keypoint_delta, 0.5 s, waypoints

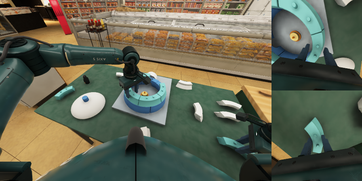R 440 437 97, 0 100 0, 63 0 78, 32. L -20 366 336, 0 100 1, -78 1 -63, 48. Base. Head 0 46. Camera 480, 0 72 70, 100 0 0

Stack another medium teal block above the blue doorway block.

R491428511522500526481500475 L453468510509499490490500509 B500500500
